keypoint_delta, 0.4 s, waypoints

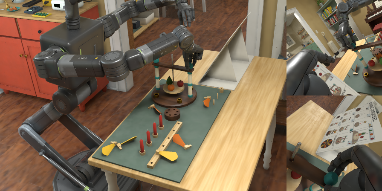R 153 757 1494, -1 100 7, 52 -5 85, 23, tips 15 27 125, 24 65 126, 6 64 125, -10 43 56, -22 41 51. L 161 696 1823, 2 85 -52, -19 51 84, 96, tips 15 12 123, 23 -105 125, 6 -107 125, -10 -40 66, -21 -39 60. Base. Camera 955, -4 52 86, 100 8 0

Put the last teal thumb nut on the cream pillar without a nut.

R500494499493502489507500512t500495500i499508500m500507500r500498504l501498504 L504499495499498499499504506t500495502i500506501m500506500l501500500 B500500500
